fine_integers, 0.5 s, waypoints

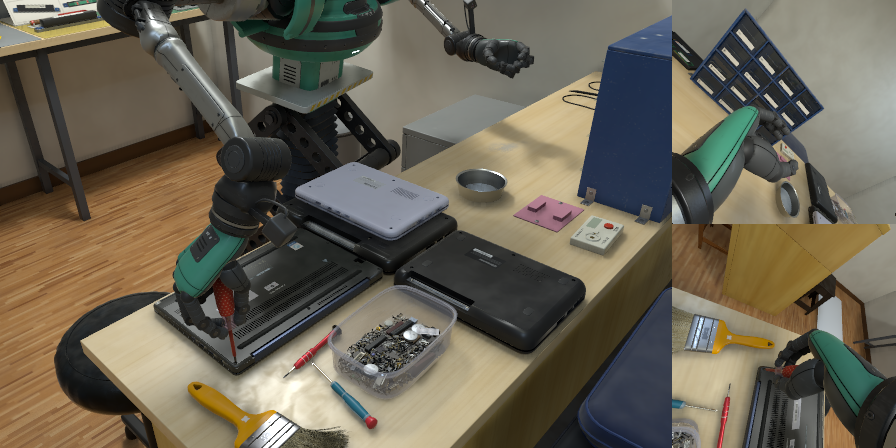R 317 -671 86, 5 22 -97, -53 -82 -22, 10, tips 16 32 124, 24 58 125, 6 56 125, -10 44 56, -22 42 50. L 363 212 207, 37 -93 -2, -93 -36 -3, 42, tips 15 -18 124, 23 -75 126, 6 -75 125, -10 -40 66, -21 -39 60. Base. Camera 764 -1092 584, -47 72 -51, 84 54 -2
31698,-67063,8606,-27973,8038,152,988,1561,3224,12414,2385,5808,12502,603,5618,12458,-999,4370,5596,-2159,4231,5049,36279,21176,20672,14867,-10491,14893,4179,1451,-1808,12449,2323,-7485,12555,588,-7489,12541,-1017,-4044,6613,-2140,-3876,5963,0,0,0

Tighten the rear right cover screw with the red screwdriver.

31686,-66948,8269,-26357,12359,-295,57,1729,5018,11816,2187,4902,12152,559,5076,12183,-994,4358,5571,-2118,4236,5049,36320,21126,20671,14873,-10494,14887,4202,1455,-1816,12451,2321,-7490,12553,586,-7495,12537,-1022,-4052,6563,-2108,-3878,5962,4,0,0
